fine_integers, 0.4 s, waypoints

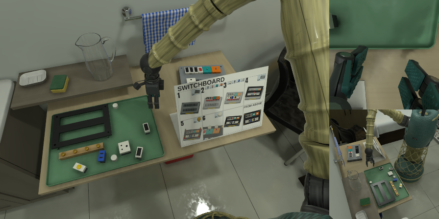R 713 -365 84, -1 0 -100, 53 -85 0, 60. Base. Camera 367 64 800, 31 -47 -82, -83 -55 0
71300,-36455,8445,30193,8656,-170,6042,0,0,0

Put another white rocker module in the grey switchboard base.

68711,-21673,9212,30446,7928,-47,6042,1,4,0
